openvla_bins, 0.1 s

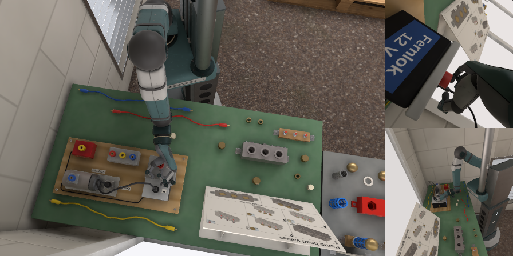R -131 195 1023, -56 83 -5, 81 54 -22, 18, tips 17 24 106, 17 70 107, 6 43 69. Base. Camera 1174, 1 -30 -96

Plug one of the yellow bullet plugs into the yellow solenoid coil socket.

129 119 129 128 128 128 41 128 128 128 128 128 128 128 128 128 128 128 128
